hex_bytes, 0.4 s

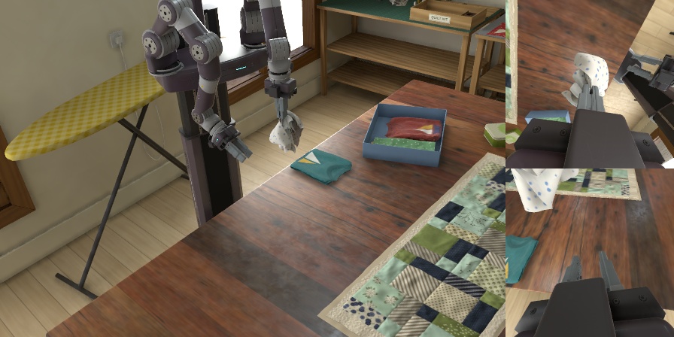R -113 991 1541, 66 58 -48, -50 -13 -85, 34. L 30 797 1483, 0 100 -1, -82 0 57, 3. Base. Camera 1214, -5 56 83, 100 9 0

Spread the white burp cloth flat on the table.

85F8BF81B77D86D731A3B7FD8018047F6802B1BF11800800800
